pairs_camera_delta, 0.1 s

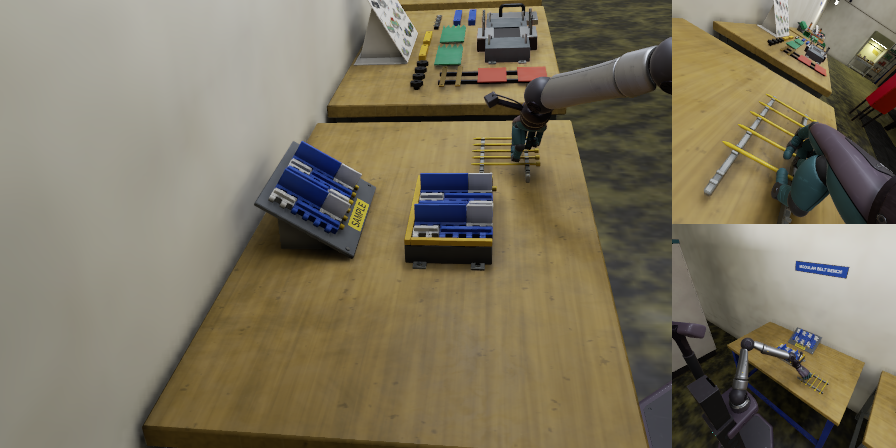R 419 -155 1850, -10 85 52, 18 -50 85, 6, tips 18 32 107, 18 62 108, 7 43 75, -10 40 66, -22 39 60. Base. Camera 766, -8 -89 -45

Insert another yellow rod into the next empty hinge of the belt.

position x=-1 y=+4 z=+2 rotation rx=+0.1 ry=+0.5 rz=+0.2 grip=+1 thumb thumb_x=+0 thumb_y=+0 thumb_z=+0 index index_x=+0 index_y=+0 index_z=+0 middle middle_x=+0 middle_y=+0 middle_z=+0 ring ring_x=+0 ring_y=+0 ring_z=+0 little little_x=+0 little_y=+0 little_z=+0
